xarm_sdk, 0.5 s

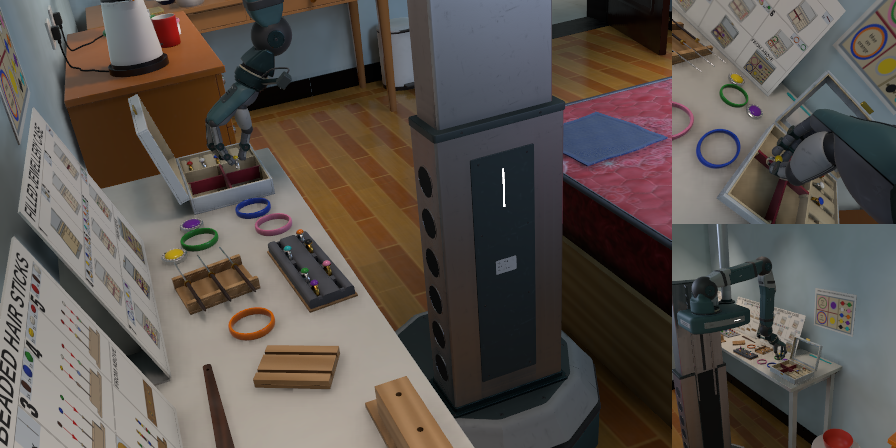R 47 459 87, 0 0 -100, 0 100 0, 7, tips 15 36 124, 23 58 126, 6 58 125. Base. Camera -1279 616 615, 85 -21 -47, -31 -94 -14
arm.set_servo_cartesian([47.4, 458.9, 87.5, 179.9, 0.0, 179.9])
arm.set_gripper_position(64)
arm.move_thumb(14.7, 36.0, 124.1)
arm.move_index(23.5, 58.0, 125.6)
arm.move_middle(6.0, 58.4, 125.3)
base.move(0.0, 0.0, 0.0)

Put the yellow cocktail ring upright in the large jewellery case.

arm.set_servo_cartesian([46.6, 458.9, 87.5, 179.9, 0.1, 179.8])
arm.set_gripper_position(34)
arm.move_thumb(15.0, 37.5, 123.6)
arm.move_index(23.9, 57.2, 124.7)
arm.move_middle(6.0, 57.8, 125.1)
base.move(110.0, 0.1, 0.1)
